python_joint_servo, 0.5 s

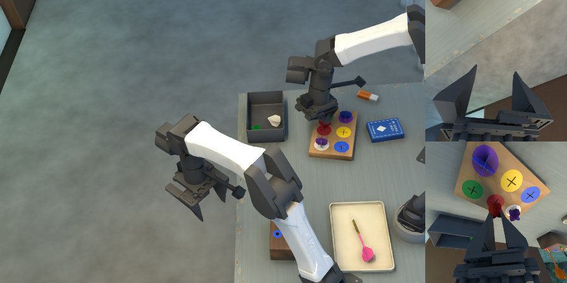R joints 29 13 101 59 83 -40, 351 -149 69, 6 16 -98, -94 35 0, 18. L joints 2 26 72 83 93 -3, 399 299 128, -1 6 -100, 10 99 6, 75. Camera -246 841 1323, 49 -45 -75, -77 -62 -13
right.servo_j([0.504, 0.230, 1.757, 1.023, 1.455, -0.704])
right.gripper.move(0.018)
left.servo_j([0.040, 0.446, 1.253, 1.450, 1.631, -0.057])
left.gripper.move(0.075)

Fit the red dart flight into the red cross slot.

right.servo_j([0.504, 0.238, 1.757, 1.009, 1.454, -0.657])
right.gripper.move(0.016)
